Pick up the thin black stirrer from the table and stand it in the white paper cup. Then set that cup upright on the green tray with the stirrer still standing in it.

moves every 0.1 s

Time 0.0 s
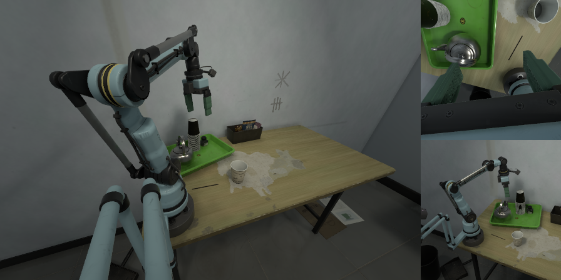C529 R488549397509600501575494434094

R500500500500500500496
R502504498500501500500
R504510494499503499486
R508522487497507499500
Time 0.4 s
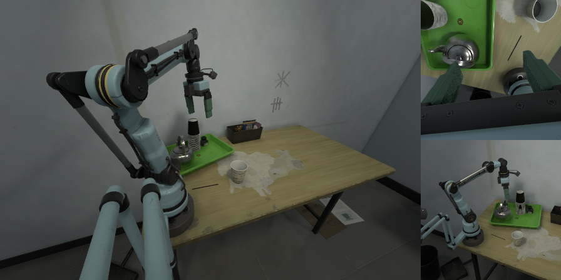C529 R489551395510600499573492432093

R513535480495511499474
R517545475494514501500
R518550471493516503485
R518552470493517505500
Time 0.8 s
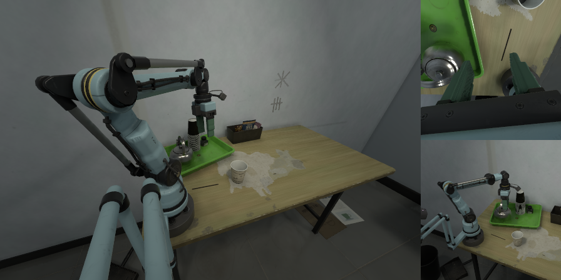C529 R496571384506599489558488419056

R518552470494517507488
R517552471496517509500
R517552472499517510488
R516552474503516510500
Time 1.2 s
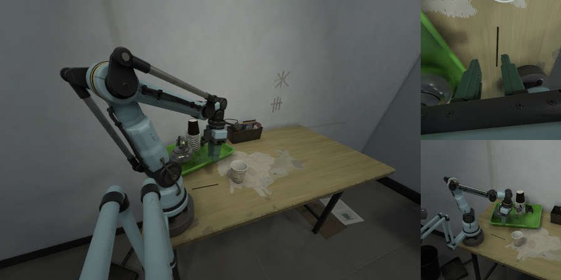C529 R503593373489598486538491408032

R516550476506516509500
R509548481505512507500
R500545488503507503500
R494536495
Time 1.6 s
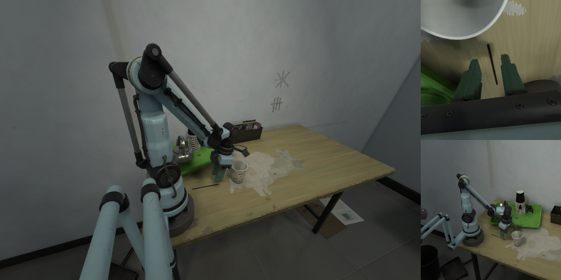C529 R505612366479598495524500403032

R495525498
R498513499
R499505500500500500500
R500501500
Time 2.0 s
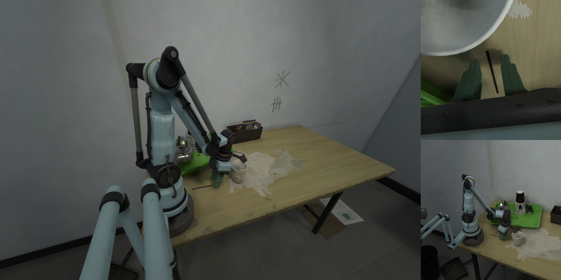C529 R504617366480598495524500403032

hold
hold
R500504500
R500507501500499500468
R500507501
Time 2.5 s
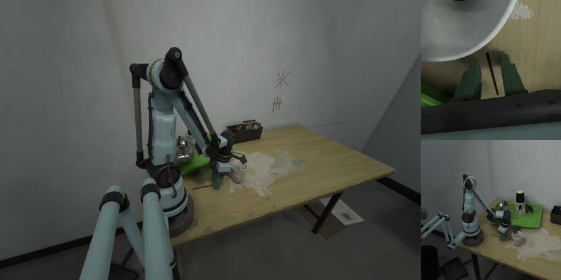C529 R504619366480598495525500403032

R500505500
hold
hold
hold
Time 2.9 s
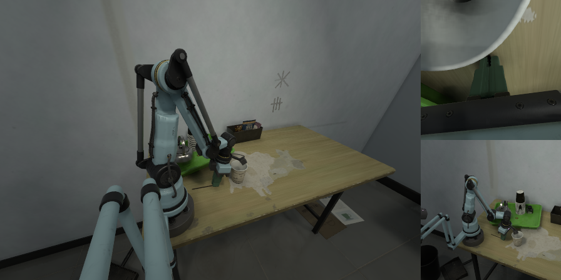C529 R505620366480598495525500403004

hold
R501493500500500499500
R502485500500501498500
R508474499499502493500
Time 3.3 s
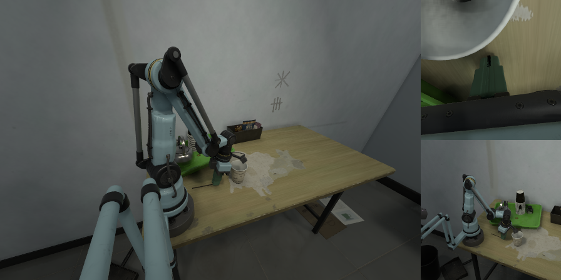C529 R505617366481598495525500403003

R515466497498503488500
R522459497498505482500
R527454497498506478500
R531450498499505475500
